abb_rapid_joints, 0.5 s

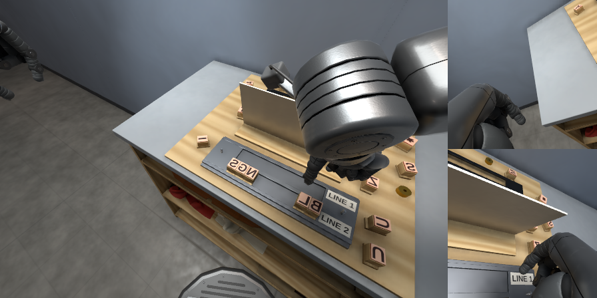R joints 144 27 -108 132 106 -99 148, 345 -140 981, -2 2 -100, 58 -81 -3, 25, tips 15 19 124, 15 75 125, 6 44 74, -10 40 65, -22 39 60. L joints 149 83 -96 110 100 -94 19, 391 398 1106, 0 0 -100, -98 17 0, 25, tips 15 -19 124, 15 -75 125, 6 -43 74, -10 -40 66, -21 -39 59. Torso joints 193. Base. Head 7 42. Camera 147 12 1271, 63 9 -77, 12 -99 -2
T_ROB_R: MoveAbsJ [144.1,27.3,-108.1,131.9,105.9,-99.4,148.0], vmax, fine, tool0;
T_ROB_R: g_MoveTo 24.8;
T_ROB_R: Set_thumb [14.6,19.4,124.4];
T_ROB_R: Set_index [15.0,74.6,125.5];
T_ROB_R: Set_middle [6.4,43.9,73.6];
T_ROB_R: Set_ring [-9.6,40.1,65.3];
T_ROB_R: Set_little [-21.5,38.6,59.8];
T_ROB_L: MoveAbsJ [149.0,83.5,-96.2,110.1,99.5,-94.1,19.3], vmax, fine, tool0;
T_ROB_L: g_MoveTo 24.9;
T_ROB_L: Set_thumb [15.4,-19.3,124.3];
T_ROB_L: Set_index [15.3,-75.2,124.9];
T_ROB_L: Set_middle [6.1,-43.2,74.1];
T_ROB_L: Set_ring [-9.8,-40.3,66.1];
T_ROB_L: Set_little [-21.1,-39.3,59.4];
Set_torso [193.2];
Set_base [0.0,0.0,0.0];
Set_head [6.9,42.3];

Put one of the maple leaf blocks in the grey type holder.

T_ROB_R: MoveAbsJ [150.3,46.1,-118.6,130.6,107.7,-111.1,151.5], vmax, fine, tool0;
T_ROB_R: Set_thumb [14.7,19.6,124.5];
T_ROB_R: Set_index [15.0,74.5,125.4];
T_ROB_R: Set_middle [6.4,43.9,74.6];
T_ROB_R: Set_ring [-9.7,40.2,65.4];
T_ROB_R: Set_little [-21.3,38.6,59.8];
T_ROB_L: MoveAbsJ [149.0,83.6,-96.2,110.0,99.5,-94.1,19.1], vmax, fine, tool0;
T_ROB_L: g_MoveTo 25.1;
T_ROB_L: Set_thumb [15.7,-19.5,124.3];
T_ROB_L: Set_index [15.3,-75.1,124.9];
T_ROB_L: Set_middle [6.1,-43.0,74.3];
T_ROB_L: Set_ring [-9.9,-40.5,66.1];
T_ROB_L: Set_little [-20.9,-39.5,59.1];
Set_base [0.1,0.2,0.0];
